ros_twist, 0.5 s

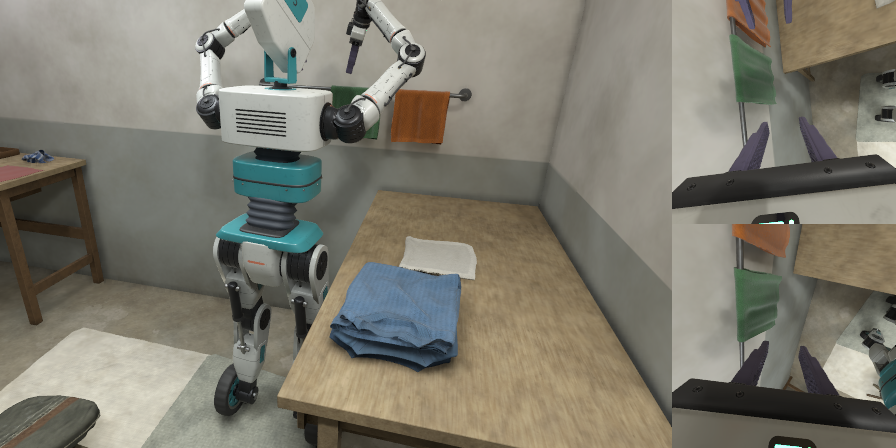R 492 -98 1378, 38 31 -87, -89 -12 -43, 56. L 464 101 1379, 45 -20 -87, -89 -13 -43, 56. Base. Camera -1197 -626 1432, 88 29 -38, 33 -94 3

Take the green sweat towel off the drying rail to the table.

right_twist: {linear: {x: -0.001, y: -0.001, z: 0.001}, angular: {x: 0.00, y: 0.00, z: 0.00}}
right_gripper: {position: 0.056}
left_twist: {linear: {x: 0.000, y: -0.003, z: 0.000}, angular: {x: 0.00, y: -0.01, z: -0.01}}
left_gripper: {position: 0.056}
cmd_vel: {linear: {x: 0.096, y: 0.000}, angular: {z: 0.008}}
